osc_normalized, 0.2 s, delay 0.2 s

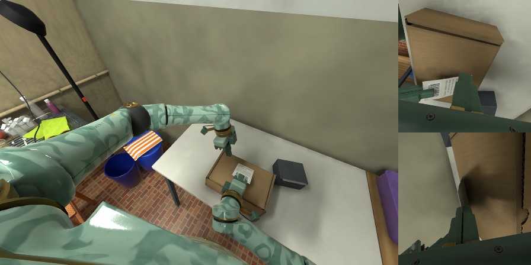R 403 -49 140, 89 -17 -42, -41 7 -91, 0. L 488 22 167, -8 -33 -94, 98 -21 -1, 0. Base. Camera 101 27 702, 64 23 -74, 33 -94 0

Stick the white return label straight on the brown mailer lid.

[-0.025, 0.003, -0.057, 0.000, 0.000, 0.000, 1.00, -0.012, -0.169, -0.096, 0.000, 0.000, 0.000, 1.00, 0.000, 0.000, 0.000]
